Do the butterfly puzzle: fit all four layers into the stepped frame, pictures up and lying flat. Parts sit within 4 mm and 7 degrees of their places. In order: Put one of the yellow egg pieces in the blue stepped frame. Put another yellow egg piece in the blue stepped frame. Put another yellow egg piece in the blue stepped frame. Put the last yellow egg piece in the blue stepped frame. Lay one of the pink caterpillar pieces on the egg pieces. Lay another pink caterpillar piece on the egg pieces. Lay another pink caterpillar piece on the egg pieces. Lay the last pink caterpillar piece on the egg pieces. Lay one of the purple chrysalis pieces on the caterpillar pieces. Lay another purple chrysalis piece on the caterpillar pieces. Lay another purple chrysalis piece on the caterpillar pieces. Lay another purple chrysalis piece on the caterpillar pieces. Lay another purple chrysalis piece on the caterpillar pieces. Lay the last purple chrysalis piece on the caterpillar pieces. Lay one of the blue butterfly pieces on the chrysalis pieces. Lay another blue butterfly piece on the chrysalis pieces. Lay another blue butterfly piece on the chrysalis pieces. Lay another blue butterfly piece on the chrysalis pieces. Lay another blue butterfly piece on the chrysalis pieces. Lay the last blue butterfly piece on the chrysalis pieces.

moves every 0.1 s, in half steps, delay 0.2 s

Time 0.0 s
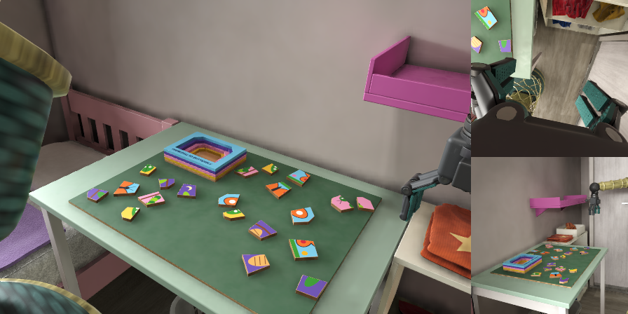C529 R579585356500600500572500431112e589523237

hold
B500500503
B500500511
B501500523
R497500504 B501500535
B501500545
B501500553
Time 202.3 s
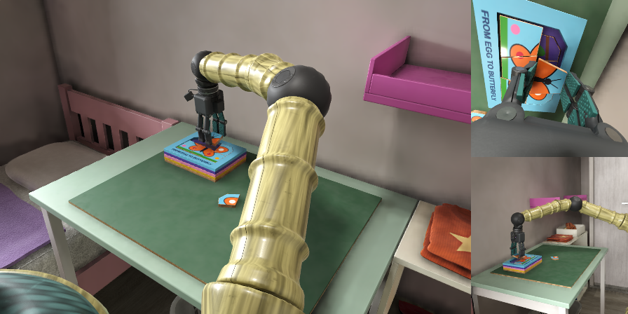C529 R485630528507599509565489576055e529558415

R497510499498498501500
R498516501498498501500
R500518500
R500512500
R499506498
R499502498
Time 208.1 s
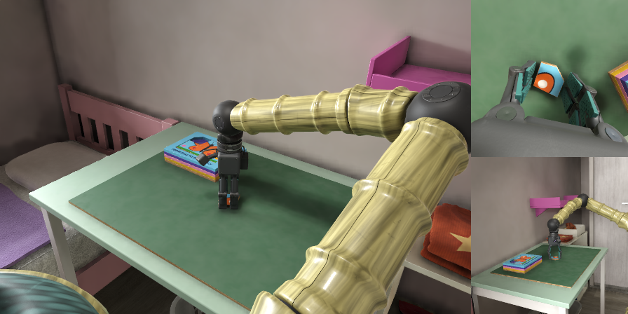C529 R499646463500600500502500600060e580554382

hold
R500500500500500500496
hold
hold
R499488498
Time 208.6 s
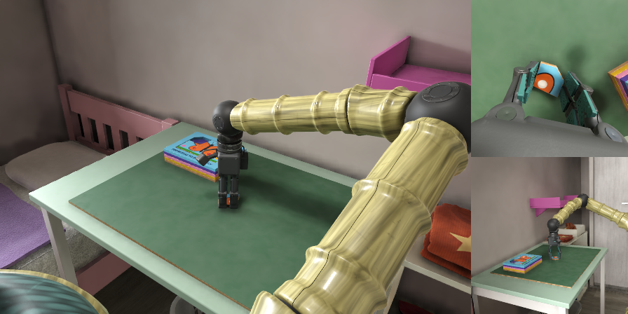C529 R499646463500600500502500600051e580554383

R499474503500502500500e501496497
R495450516500506500500e491486500
R487430536502508499500e475474508
R473426565504516498500e450470525
R464438592504522498500e430474544
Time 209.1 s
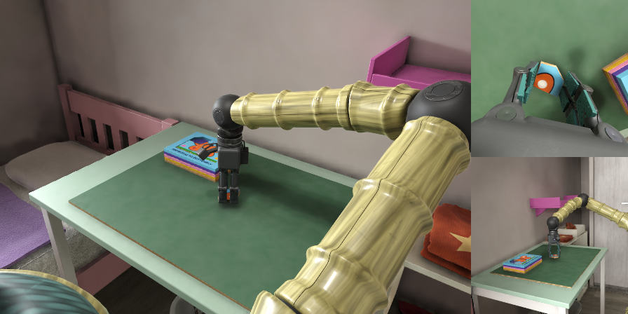C529 R499641465500600500504500600051e580552382

R459464610505526497500e418488559
R457486618506530499500e412498565
R457500618508530498500e408508567
R458502620508530498500e405516566
R458502620509530500500e402524563
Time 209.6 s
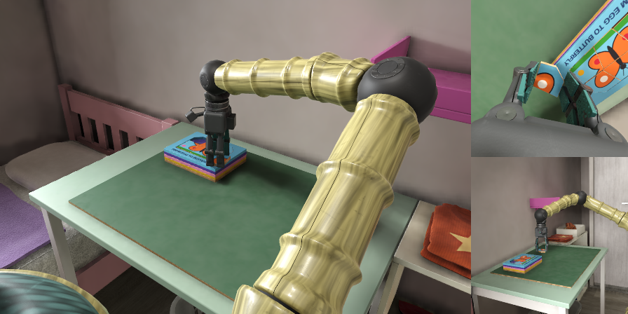C529 R489627493501600503527497596051e556548398

R456502621509530500500e396532561
R456502616509528500500e394540560
R460504607509526500500
R470506582509520500500
R481506555506514499500
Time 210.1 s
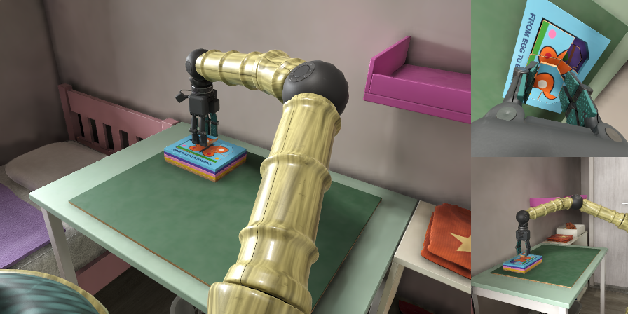C529 R478627522503600507550492586051e533556413

R492508529
R498512510
hold
hold
R500500500
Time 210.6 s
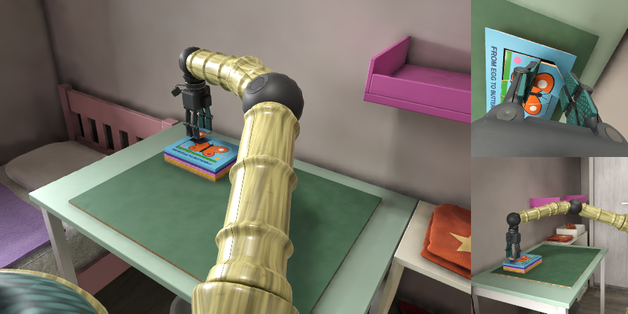C529 R473629535504599511559489580051e519562419

hold
R502500499500502500500
hold
hold
hold
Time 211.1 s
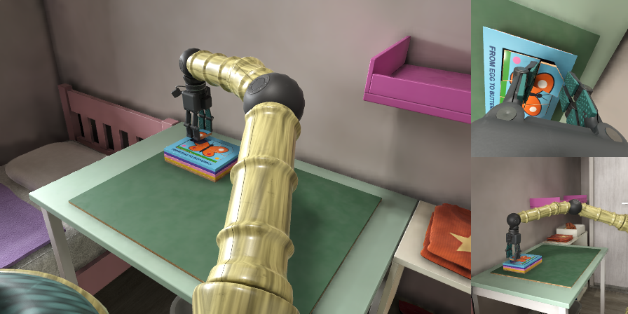C529 R474629535504599511559489580051e519562419

R501506502
R503512501501500502500
R502516499
R502516499
R500512500
hold
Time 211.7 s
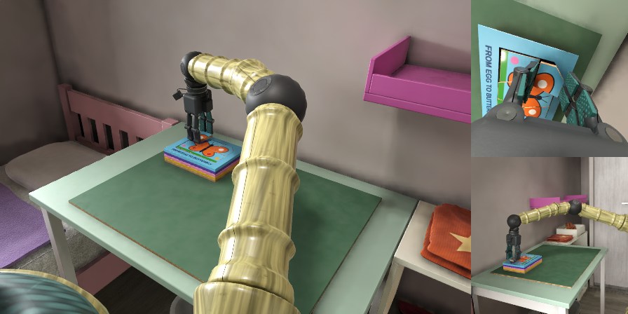C529 R474633535503599511560489580051e520563419

R499502498
R498500496
R498500496
R497498495
R498500496496500502500
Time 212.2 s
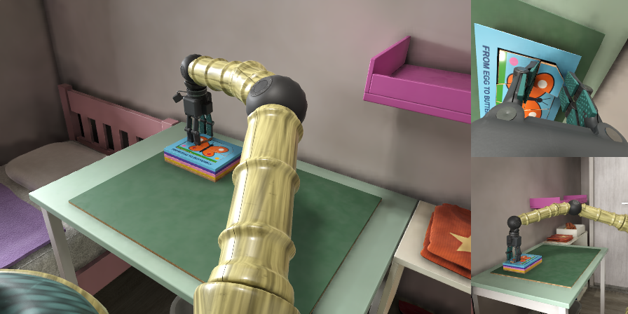C529 R474634535503599511560489580051e520564419

R499502498490500503500
R500506500487500505500
R500506500488500504500
R501504502492500502500
R500502500494500501510
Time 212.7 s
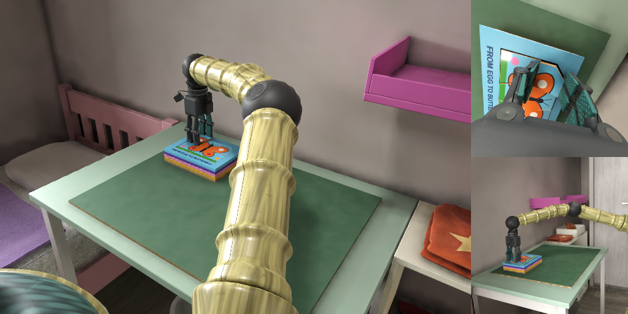C529 R474634535501600505560496580051e518566421

R500500500497500499505
hold
hold
R498500501
hold
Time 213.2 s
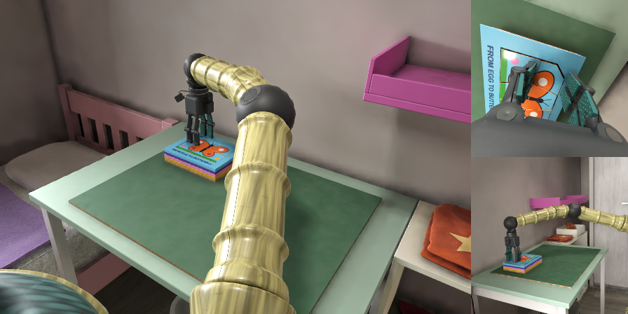C529 R474635535500600501560499580056e515569422

hold
hold
R498486496
R500470491e511488495
R503442471
R509422446500500500540
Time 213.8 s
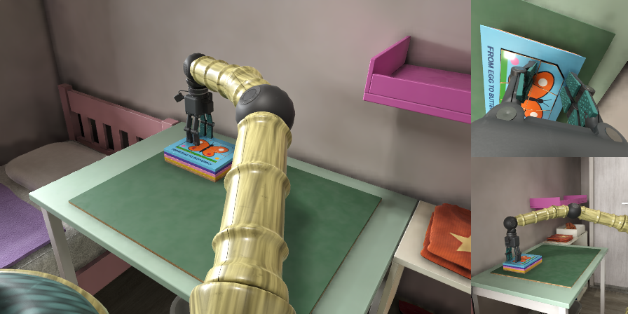C529 R474634535500600501560499580056e515569422

R510422414500500500540
R509438390498500501540e594420437
R510450378498500501530e598430433
R513454375e592436429
R511456376e582444427
